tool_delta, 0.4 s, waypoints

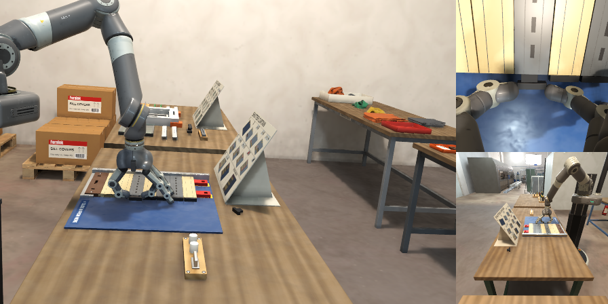R -256 529 1483, 3 99 15, 99 -5 11, 33, tips 0 -30 158, 30 114 166, 0 27 160, -30 112 166. Base. Camera 541, 2 23 97, 100 -9 0

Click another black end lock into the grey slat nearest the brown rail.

R495500499500500500508t500495500i500500500m500504500r500500500 B500500500
